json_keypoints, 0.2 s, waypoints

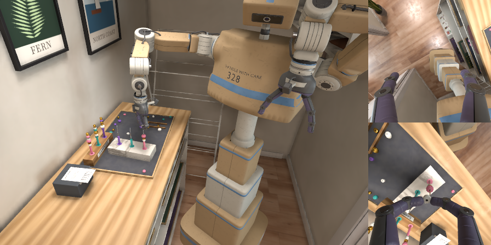R 391 -354 179, 0 0 -100, 32 95 0, 11, tips 0 -19 130, 0 8 131. L 333 237 456, 0 0 -100, 0 -100 0, 126, tips 0 75 146, 0 -74 147. Base. Camera 978 363 806, -66 -52 -54, -64 77 4
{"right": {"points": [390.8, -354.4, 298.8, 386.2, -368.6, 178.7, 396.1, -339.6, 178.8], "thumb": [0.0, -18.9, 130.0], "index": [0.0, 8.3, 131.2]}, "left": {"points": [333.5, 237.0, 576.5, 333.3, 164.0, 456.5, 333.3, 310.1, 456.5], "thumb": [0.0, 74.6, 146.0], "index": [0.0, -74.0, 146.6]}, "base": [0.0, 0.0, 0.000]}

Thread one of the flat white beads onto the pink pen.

{"right": {"points": [392.6, -350.5, 294.7, 389.6, -359.7, 174.7, 396.1, -340.7, 174.8], "thumb": [0.0, -16.0, 128.6], "index": [0.0, 5.0, 129.6]}, "left": {"points": [333.7, 237.0, 576.4, 333.4, 163.9, 456.4, 333.3, 310.0, 456.4]}, "base": [-0.1, -0.1, 0.000]}
